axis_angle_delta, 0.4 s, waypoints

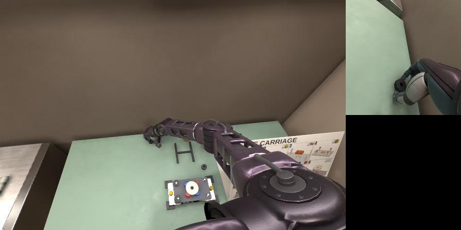R 541 -109 14, 0 -1 -100, 76 65 -1, 19, tips 13 18 104, 13 61 105, 5 37 63, -8 34 55, -18 33 50. Base. Camera 119 -36 754, 56 -27 -78, -44 -90 0

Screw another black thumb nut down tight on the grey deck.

position: 0.0 0.0 0.0; gripper: 1.2; thumb: 0.0 0.4 0.0; index: 0.0 -0.6 0.0; middle: 0.0 0.0 0.0; ring: 0.0 0.0 0.0; little: 0.0 0.0 0.0
base: 0.0 0.0 0.0
